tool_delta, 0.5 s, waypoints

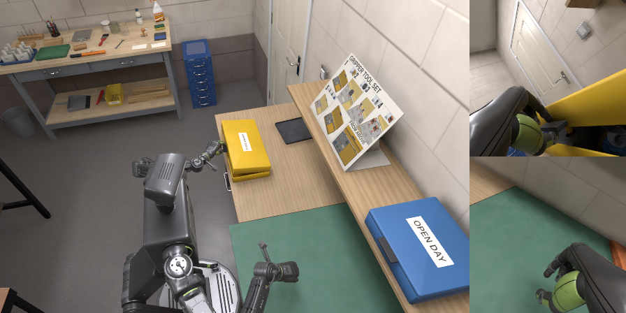R 138 1266 521, -4 98 20, 98 0 20, 11, tips 15 28 124, 15 65 125, 6 43 74, -10 40 66, -21 39 60. L -138 1301 1292, 48 63 61, -33 78 -54, 6, tips 15 -32 124, 15 -62 125, 6 -44 74, -10 -40 66, -22 -39 60. Base. Camera 1397, -4 73 68, 100 6 0

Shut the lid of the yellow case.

R500500500t500500500i500500500m500500500r500500500l500500500 L499512510498506499498t500498500i500500500m500500500r500500500l500500500 B500500500
